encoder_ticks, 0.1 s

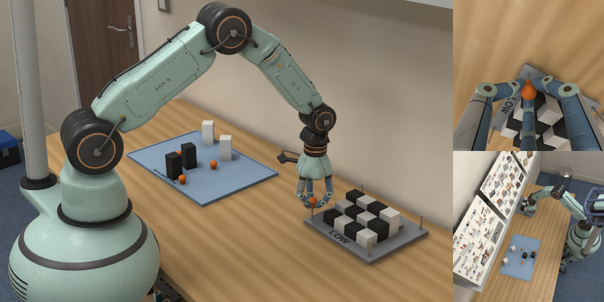R joints 15 46 91 2 38 -15, 525 -145 69, -1 1 -100, 100 -4 -1, 11, tips 0 -13 145, 12 6 144, -12 7 145. Torso joints 315. Base. Camera -468 -1102 897, 54 72 -44, 79 -61 -3
2221,2577,3087,2076,2484,1879,11,0,-13,145,12,6,144,-12,7,145,315,0,0,2048

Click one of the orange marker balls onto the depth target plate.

2221,2589,3083,2077,2476,1878,25,0,14,127,-19,-12,117,21,-12,115,315,0,0,2048
